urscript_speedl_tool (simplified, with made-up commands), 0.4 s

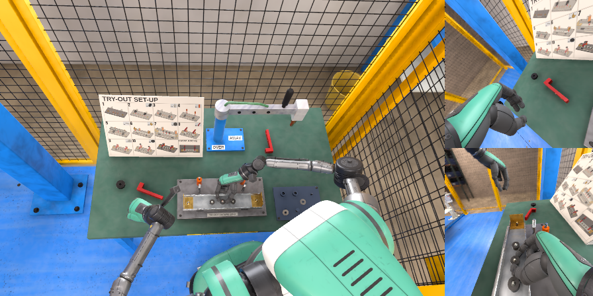R 106 1271 389, -15 74 -65, -97 0 23, 8, tips 16 30 124, 16 63 125, 6 44 66, -10 42 59, -22 41 53. L -191 1165 301, 0 100 0, 87 0 -49, 14, tips 15 -33 124, 23 -61 125, 7 -61 125, -10 -41 66, -21 -39 59. Base. Camera 1336, 7 89 44, 100 -8 0

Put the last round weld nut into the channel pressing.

right: speedl(in_tool([-0.001, 0.000, 0.002, 0.00, 0.00, 0.00]), a=5)
right: rq_move(215)
right: set_thumb([0.001, -0.015, 0.000])
right: set_index([-0.001, 0.020, 0.003])
right: set_middle([0.000, 0.000, -0.004])
right: set_ring([0.000, 0.000, 0.000])
right: set_little([-0.001, 0.000, -0.003])
left: speedl(in_tool([0.000, 0.000, 0.000, 0.00, 0.00, 0.00]), a=5)
left: rq_move(220)
left: set_thumb([0.000, 0.000, 0.000])
left: set_index([0.000, 0.000, 0.000])
left: set_middle([0.000, 0.000, 0.000])
left: set_ring([0.000, 0.000, 0.000])
left: set_little([0.000, 0.000, 0.000])
set_base([0.000, 0.000, 0.000])
